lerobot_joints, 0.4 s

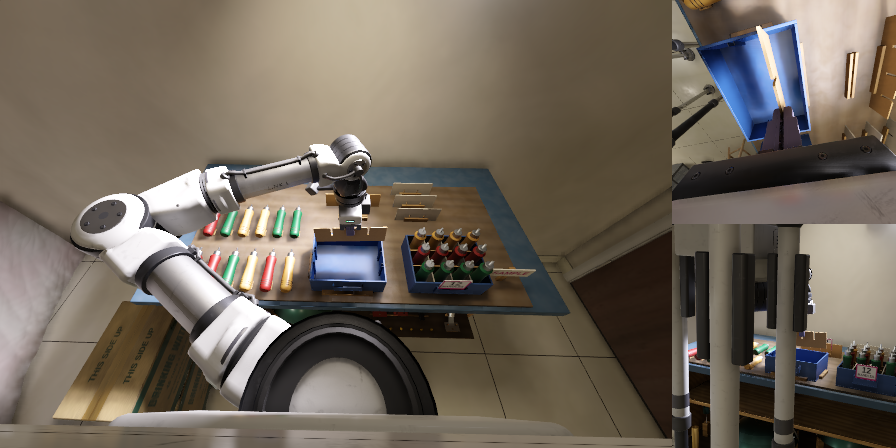R joints -63 94 86 130 -97 -88 22, 604 -29 952, 0 -5 -100, 100 0 0, 2. Torso joints 658. Base. Camera 245 1 1442, 61 1 -79, 2 -100 0
{"j1.pos": -62.7, "j2.pos": 94.1, "j3.pos": 85.5, "j4.pos": 130.4, "j5.pos": -97.0, "j6.pos": -87.8, "j7.pos": 22.3, "grip.pos": 2, "t1.pos": 657.7, "forward.pos": 0.0, "left.pos": 0.0, "turn_left.pos": 0.0}

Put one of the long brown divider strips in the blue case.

{"j1.pos": -68.8, "j2.pos": 93.1, "j3.pos": 85.7, "j4.pos": 140.3, "j5.pos": -96.8, "j6.pos": -86.8, "j7.pos": 18.6, "grip.pos": 0, "t1.pos": 658.1, "forward.pos": 0.0, "left.pos": 0.0, "turn_left.pos": 0.0}
